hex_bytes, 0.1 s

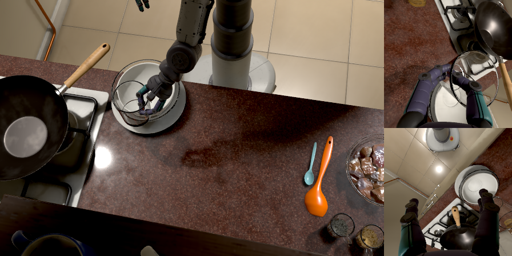R -183 771 644, 0 100 0, 56 0 -83, 83, tips 0 -50 96, 8 49 97, -8 49 97. L -160 851 386, -58 73 -36, -74 -29 61, 0, tips 0 4 95, 8 -1 96, -8 -5 96. Camera 1034, -6 93 37, 100 6 0

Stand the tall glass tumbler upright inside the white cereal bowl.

80080080080080080000080080080080080080080080080076286C7DC7817A688AFFF800800800800800800800800800
